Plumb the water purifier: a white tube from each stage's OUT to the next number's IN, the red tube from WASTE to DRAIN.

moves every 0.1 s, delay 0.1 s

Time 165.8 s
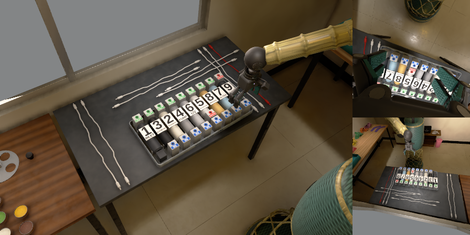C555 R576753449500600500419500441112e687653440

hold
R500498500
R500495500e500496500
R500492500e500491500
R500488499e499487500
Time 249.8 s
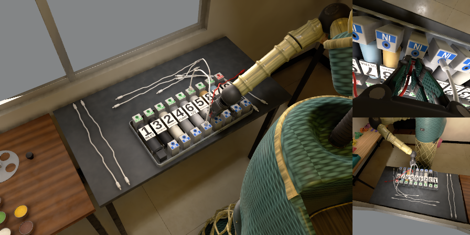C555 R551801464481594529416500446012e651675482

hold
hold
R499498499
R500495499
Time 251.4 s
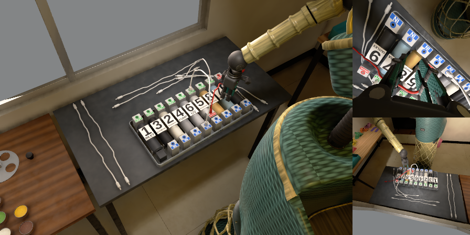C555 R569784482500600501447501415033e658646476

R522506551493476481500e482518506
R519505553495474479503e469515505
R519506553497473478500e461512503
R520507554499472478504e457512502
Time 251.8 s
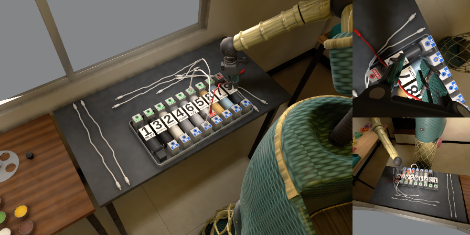C555 R578786504528596495482500402038e653655479

R521507554502472478500e456510500
R520507553504472478505e457509498
R519507551506472478500e460509497
R518507551509472479506e463508496
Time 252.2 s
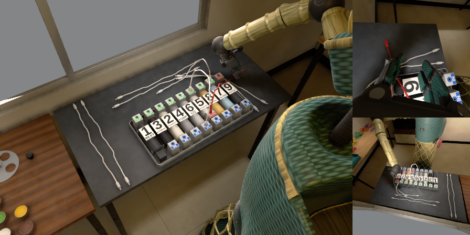C555 R588790527556582512523499403047e636660480

R519507551511472480500e467509496
R520508549513472481504e471510496
R519510545513474483500e477512497
R515514538512477486500e482516498
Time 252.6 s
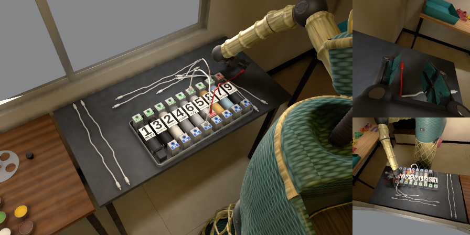C555 R597793549565560547559500419058e622665478

R510516527510482491500
R507518517507488495500
R503515509504493497500
R500511503
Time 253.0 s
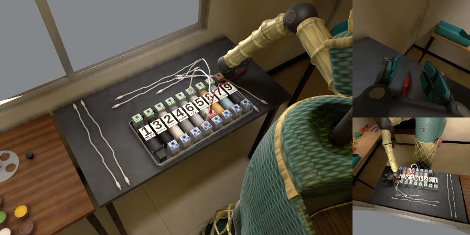C555 R602800559559546566575500433058e616672478

R499506500501499500500
hold
hold
hold
hold
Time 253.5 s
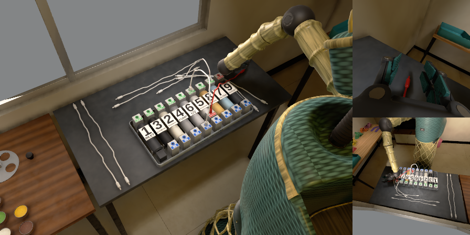C555 R602802560559544568576500435058e615675478

R501506499502493500494
R503514497503486499481e503503501
R505522495503480498500e503509502
R506527495504477498489e502511501
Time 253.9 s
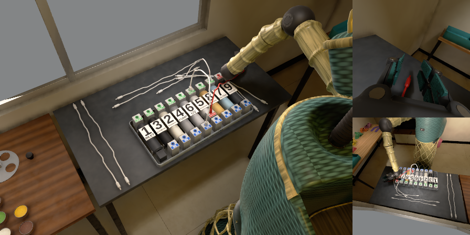C555 R603806559549542576584501446039e615676478

R504528495503483498500e499519501
R501526496501491499500
R500519499
R500515499
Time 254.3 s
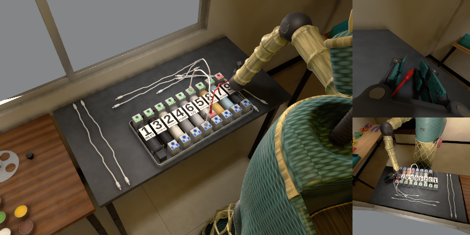C555 R604818558533538586594500465033e615682478

R500508499
R500505499
hold
R500504500500500500466
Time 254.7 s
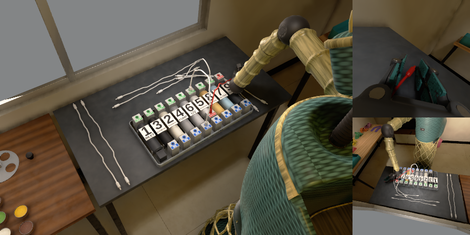C555 R604820557533538587594500465033e615686478

hold
hold
R501505499
hold
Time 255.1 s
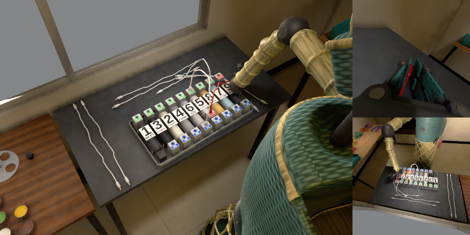C555 R604820558533537587594501465012e615687478

hold
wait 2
R500505499499500500510
R500505499499500500509
hold
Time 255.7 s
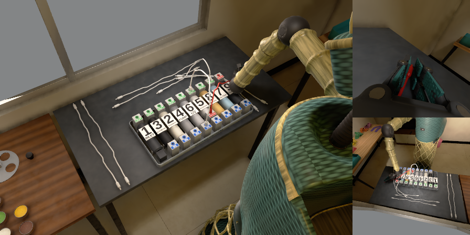C555 R604820558533537587594501465020e615687478

hold
R500502499
R500497499
R500490500499500500513
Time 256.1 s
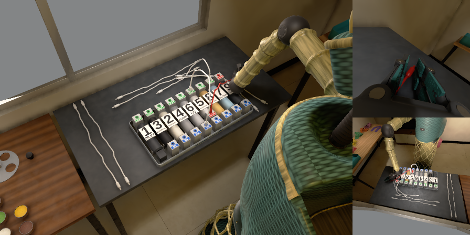C555 R604820557533538587594500465021e615686478

R499481500e504483501
R498480499500500500518e505484501
R497484501
R498492502
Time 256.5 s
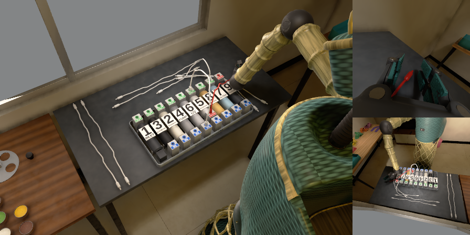C555 R604813557532538587594500465044e616680478

R499496502
hold
hold
hold
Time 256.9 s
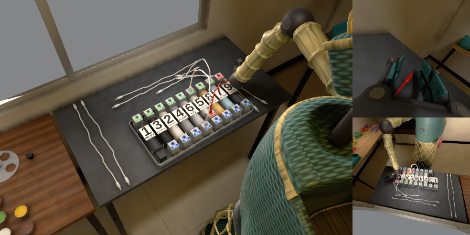C555 R604812558532538586594500465044e616678478

hold
R500503499499505500494
R500505499498512501484
R501509499497519502500
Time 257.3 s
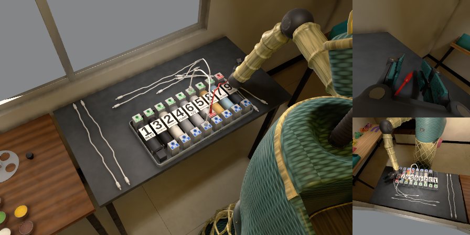C555 R604813558537539584592500460041e615678478

R502511500496522502495e500522501
R502513499497517501500
R502512499498510501500
R500510499
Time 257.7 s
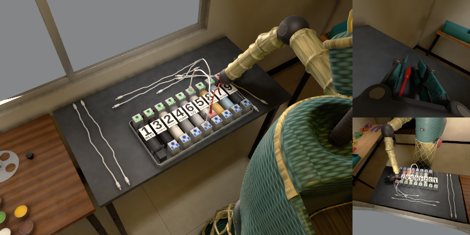C555 R604818558557544570578500437027e615686478

R499506500
hold
hold
hold
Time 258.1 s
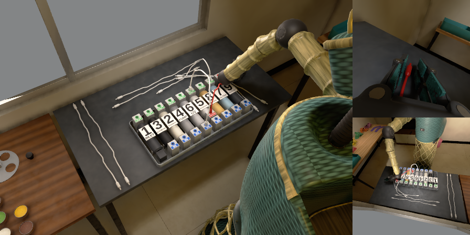C555 R604820557558544569576500436027e614690478

hold
R500500500
hold
hold
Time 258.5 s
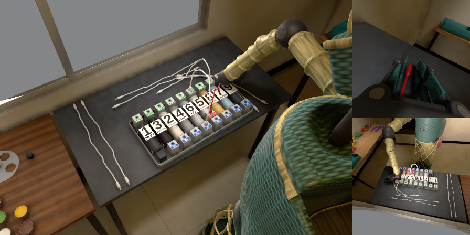C555 R604820558558544569577500436027e614690478

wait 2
R500501500
R500502500
R499503499
hold
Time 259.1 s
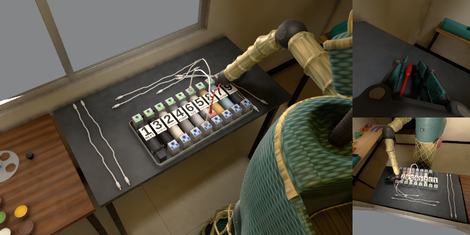C555 R604820558558544569577500436027e614690478

hold
R500503499500500501472
hold
R499503500
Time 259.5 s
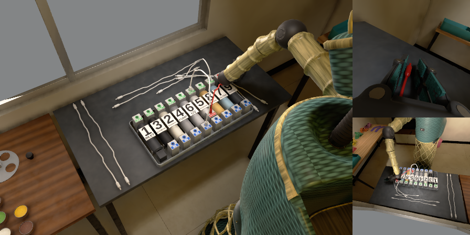C555 R605820557558544569576500436019e614691478

hold
hold
hold
hold
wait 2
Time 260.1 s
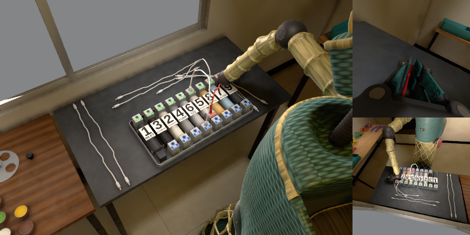C555 R605820557558544569576500435012e614691478

hold
R499498501
R498493500
R498484499498500502500
R496477497496501503500
R492471496491503507500e519465504
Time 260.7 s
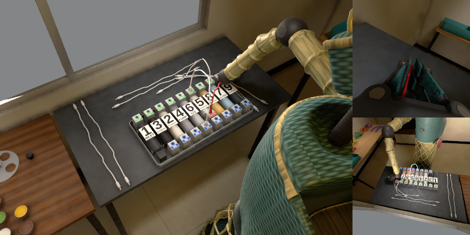C555 R604818557557546568577500436012e614686478

R486470493486504511500e530461505
R481470491481505516500e538461505
R477472488478506520500e545466504
R475473486476506523500e553476504
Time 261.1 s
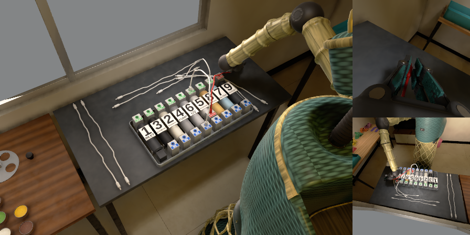C555 R598805554551566555573500432012e625671480

R475475486476507524500e554489504
R475476486477507525500e553498503
R474477485477506526500e553507502
R474477484478506527500e553516501
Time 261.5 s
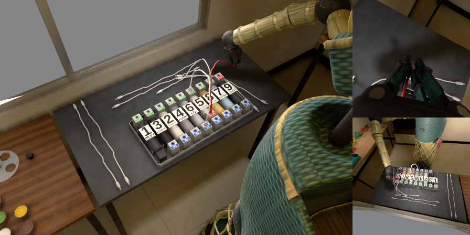C555 R587794548527593524566500425012e646664481

R475478483478507527500e548523500
R476483484480506526500e542529499
R477489486482506524500e534534499
R482501488486505519500
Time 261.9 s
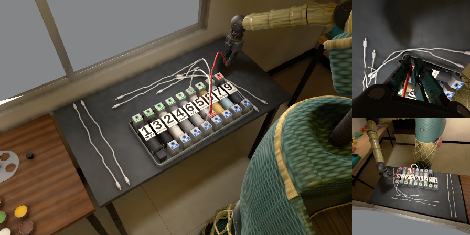C555 R575785541489599493559500419012e666672481

R487512491491503514500
R493520494495502508500
R497522498
R499517500
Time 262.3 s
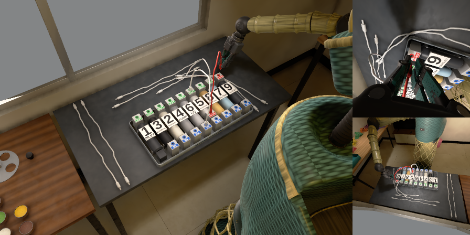C555 R569789537468593480554500416012e672685480

R500511499500500500500
hold
hold
hold
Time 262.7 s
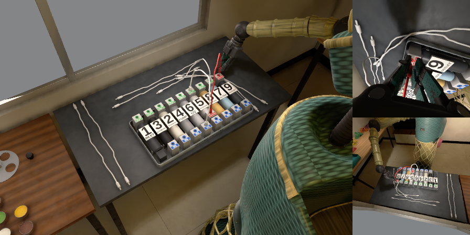C555 R569794537468592479554500416012e671688480

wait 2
R499501500
R499503500
R498505500
R498506500
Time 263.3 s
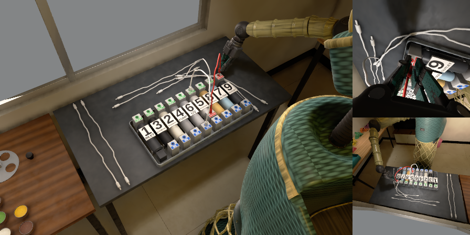C555 R569795537468592480554500416012e671688481

R499506499
R499505499
R499505499
R499505500
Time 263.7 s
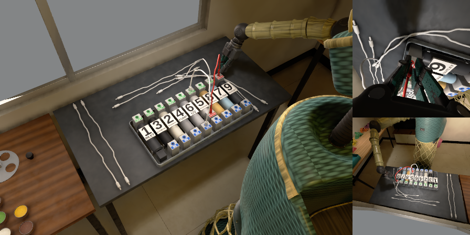C555 R569797537468592480554500416012e670690481

R500506500
R500505500
R500506500e500507500
R500508500501500499500
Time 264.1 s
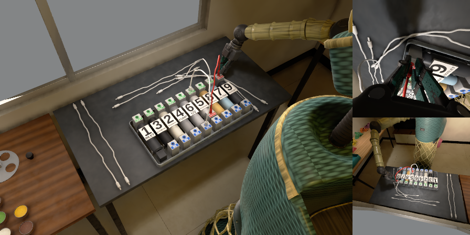C555 R569799537467592479554500416012e669691481

R500510500501500498500
R500511500
R500511500
R500511500501500498500
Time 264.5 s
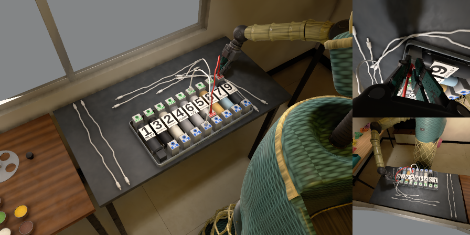C555 R569800537468592479554500416012e669692481

R500513500
R500514500502501497500
R500515500
R500516501
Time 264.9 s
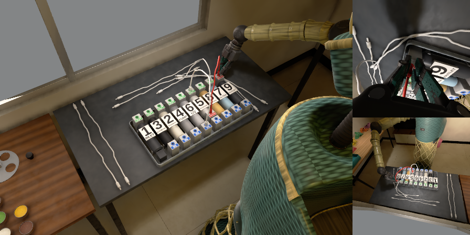C555 R569800537468593480554500416012e668692481

R500518501
R500519501
R500520501
R500521500
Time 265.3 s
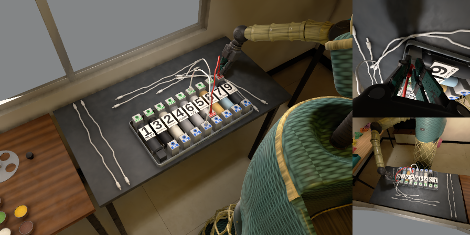C555 R569801537468592479554500416012e668693481

R500522500
R500523500
R500522500
R499502502500500500500
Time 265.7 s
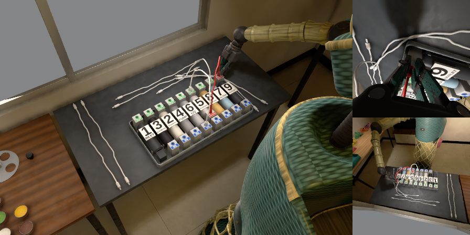C555 R569802537468592479554500416012e668694481

hold
hold
hold
hold
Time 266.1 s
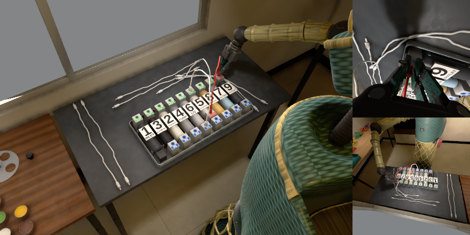C555 R569802537467592478555500416012e668693481

hold
R499500502
R499499502
hold
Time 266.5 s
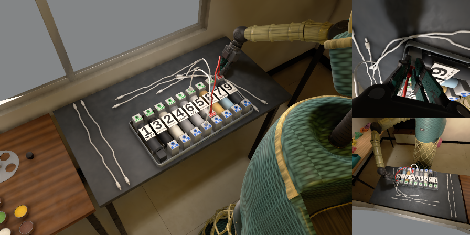C555 R569802537468592479555500416012e668693481

hold
R499500500500500500500
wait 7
R499500500500500500514
hold
hold
